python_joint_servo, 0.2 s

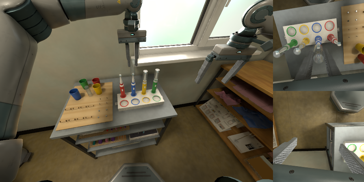R joints 110 65 -85 112 -73 108 -129, 497 -388 1039, 0 0 -100, 0 100 0, 128. L joints 117 13 -98 80 -64 93 -104, 621 12 1070, 0 0 -100, -18 98 0, 31. Torso joints 595. Base. Camera 137 -3 1324, 71 -1 -70, -2 -100 0
right.servo_j([1.924, 1.128, -1.482, 1.961, -1.267, 1.884, -2.252])
right.gripper.move(0.128)
left.servo_j([2.037, 0.232, -1.709, 1.396, -1.123, 1.627, -1.818])
left.gripper.move(0.031)
torso.move(0.595)
base.move(0.000, 0.000, 0.000)

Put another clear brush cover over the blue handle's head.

left.servo_j([1.996, 0.246, -1.747, 1.460, -1.156, 1.554, -1.789])
left.gripper.move(0.025)
base.move(0.000, 0.000, -0.001)
